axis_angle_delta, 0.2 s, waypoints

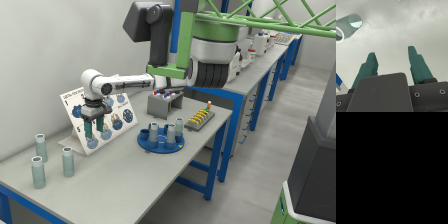R 758 -86 975, 0 -1 -100, -26 -97 1, 56. Base. Camera 274 870 1583, 17 -89 -42, -97 -23 10

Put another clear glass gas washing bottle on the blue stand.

position: 3.6 4.3 -0.4; rotation: 0.45 -0.89 0.10 0.3
base: 0.0 0.0 0.0
